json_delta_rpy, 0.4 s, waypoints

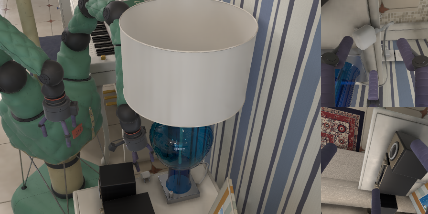R 306 -243 297, 0 0 -100, 0 100 0, 102. L 479 -30 77, 18 7 -98, -91 39 -14, 68. Camera 1009 -871 1070, -38 71 -59, 88 48 1

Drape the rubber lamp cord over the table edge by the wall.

{"right": {"position": {"x": -0.1, "y": 0.7, "z": 0.8}}, "left": {"position": {"x": 7.1, "y": -8.0, "z": -3.1}, "rotation": {"roll": -0.3, "pitch": -0.3, "yaw": -0.1}}}
